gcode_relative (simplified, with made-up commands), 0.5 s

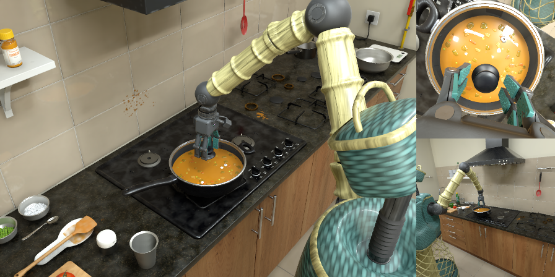R 613 -540 166, 2 2 -100, 17 99 2, 70. Base. Camera 162 608 1098, 29 -76 -58, -94 -35 -1

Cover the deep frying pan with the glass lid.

G91 G1 X-10.3 Y-6.2 Z34.5 A-0.1 B-0.4 C-1.5 S69.7
